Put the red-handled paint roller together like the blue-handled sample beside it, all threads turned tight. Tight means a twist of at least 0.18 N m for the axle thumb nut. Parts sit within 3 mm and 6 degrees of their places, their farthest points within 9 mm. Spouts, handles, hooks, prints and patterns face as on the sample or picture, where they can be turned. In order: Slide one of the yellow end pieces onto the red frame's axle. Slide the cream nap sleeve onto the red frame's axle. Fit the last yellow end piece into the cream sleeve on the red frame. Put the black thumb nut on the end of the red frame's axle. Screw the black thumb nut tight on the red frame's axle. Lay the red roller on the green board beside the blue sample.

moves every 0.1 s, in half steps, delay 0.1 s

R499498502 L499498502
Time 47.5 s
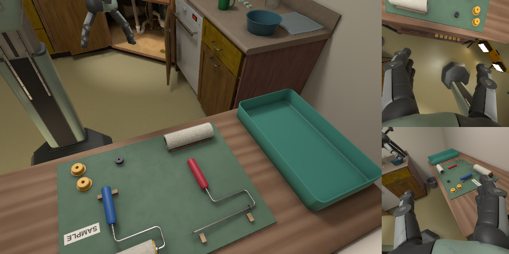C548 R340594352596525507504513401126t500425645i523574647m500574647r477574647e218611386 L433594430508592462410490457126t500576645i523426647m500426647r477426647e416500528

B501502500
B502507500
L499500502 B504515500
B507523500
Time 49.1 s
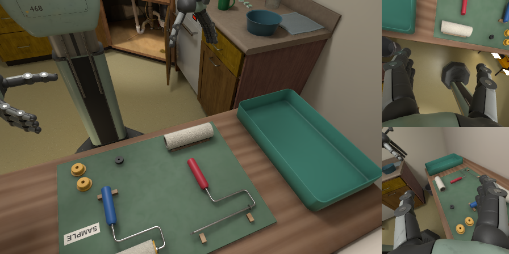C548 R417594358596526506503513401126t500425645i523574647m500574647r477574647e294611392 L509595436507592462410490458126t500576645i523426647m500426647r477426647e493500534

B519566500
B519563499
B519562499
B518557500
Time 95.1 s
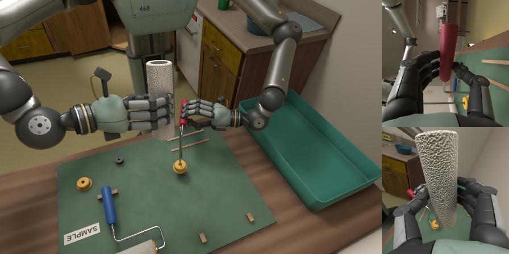C548 R481587348586511550551478417049t500462644i523528646m500528646r477528647e371572380 L496637389401505511505600499021t500522644i523483646m500483646r477483646e587596452

R506486491545508501500 L497504501
R504490495528506501500 Lt500469484r500519492
R502494501513502501500
hold
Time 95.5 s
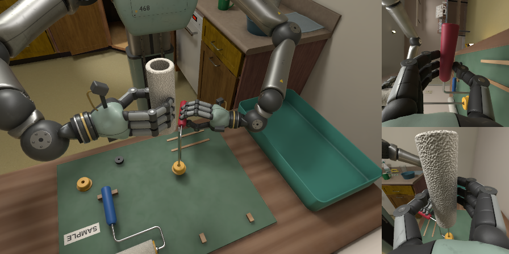C548 R482585346588500547547499412049t500462644i523528646m500528646r477528647e372579382 L496638388401505511505600499021t500522644i523483646m500483646r477483646e587596452

R501498503500500500500
hold
hold
R500498504
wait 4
L503500503
R502496505 L505500504
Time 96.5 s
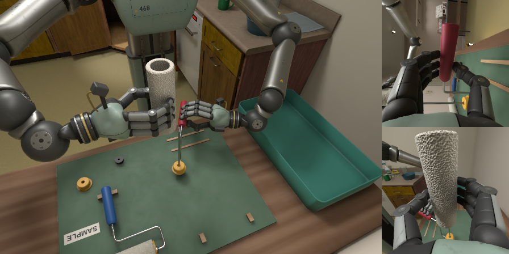C548 R482585346588500547547500412049t500462644i523528646m500528646r477528647e372579382 L496638388401505511505600499021t500522644i523483646m500483646r477483646e587596452

hold
R502498505
hold
hold
R511498509
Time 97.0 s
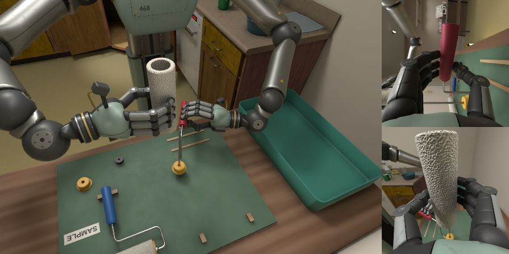C548 R482585347588500547547500412049t500462644i523528646m500528646r477528647e372579382 L497638389401505511505600499021t500522644i523483646m500483646r477483646e587596452

R522500515498500499500
R536508523496500500500e513506495
R543518526t500535489i500479494r500479494e517510494
R531538519e517514496
